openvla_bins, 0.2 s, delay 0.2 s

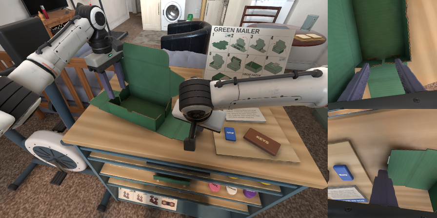R 128 65 518, 26 34 90, -89 -29 37, 0. L -190 -76 603, 7 72 69, -44 64 -62, 61. Base. Head 5 44. Camera 433, 0 -72 -69

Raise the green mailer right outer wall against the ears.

121 117 123 128 128 128 0 128 128 128 128 128 128 123 128 128 128 128 128
